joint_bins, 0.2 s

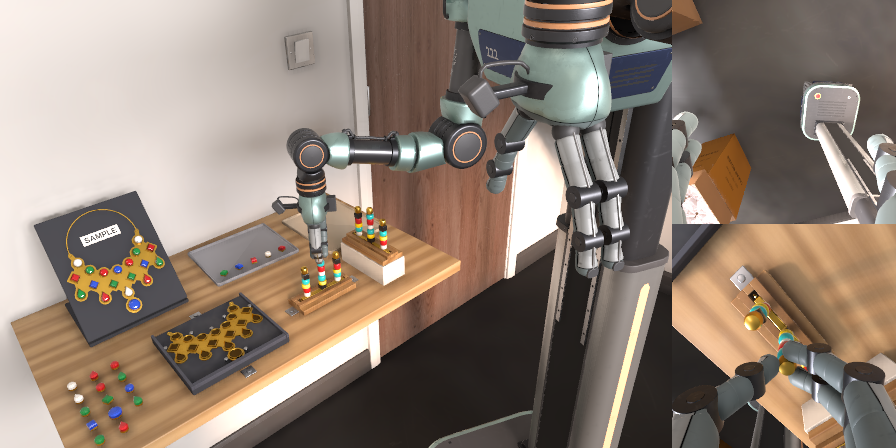R joints 1 -3 102 -2 -103 106, 421 -222 111, 0 1 -100, -28 -96 -1, 4, tips 0 -12 145, 12 7 146, -12 11 147. L joints 16 99 128 -73 97 -52, 349 385 495, 0 0 -100, 0 -100 0, 126, tips 0 75 145, 12 -74 147, -12 -74 147. Torso joints 896. Base. Camera 630 745 739, -22 -84 -49, -95 29 -8

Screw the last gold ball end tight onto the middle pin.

129 129 127 128 128 214 0 128 128 128 128 128 128 128 128 128 128 128 128 128 128 128 255 128 128 128 128 128 128 128 128 128 128 128 128 128
